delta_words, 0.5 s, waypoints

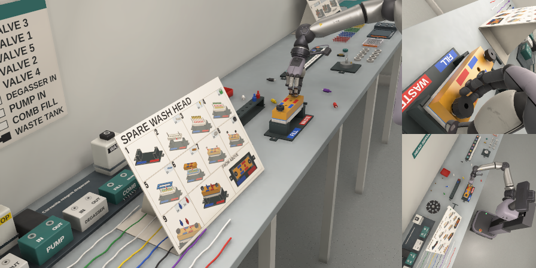R 304 610 1490, 1 100 1, -52 1 -85, 33, tips 12 17 104, 20 63 106, 5 63 105, -9 34 55. Base. Camera 711, -2 45 89, 100 5 0

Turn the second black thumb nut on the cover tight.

R left 3 near 2 tipnear 1 ccw 69t500500500i500500500m500500500r500500500 B500501500
